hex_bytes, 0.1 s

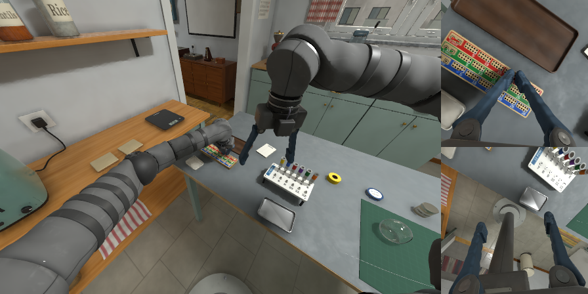R 132 312 292, 0 100 0, 100 0 5, 124. L 30 593 603, 11 91 39, 96 0 -26, 2. Camera 633, 0 68 74, 100 0 0

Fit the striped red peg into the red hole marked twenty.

800800800800800800000800800800800800800DBD
